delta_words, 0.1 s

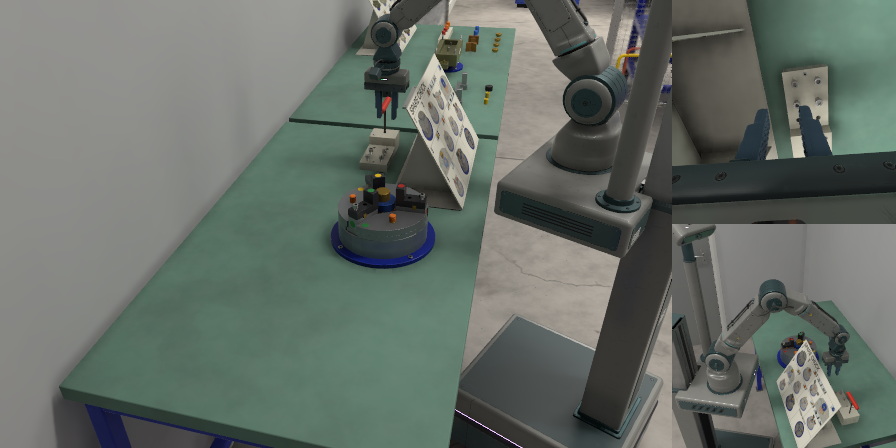R 113 663 1545, 1 100 2, -94 0 33, 29. Base. Camera 1679, -2 55 84, 100 4 0

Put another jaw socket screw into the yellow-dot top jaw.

R left 3 down 45 away 24 tipnear 1 B500500500
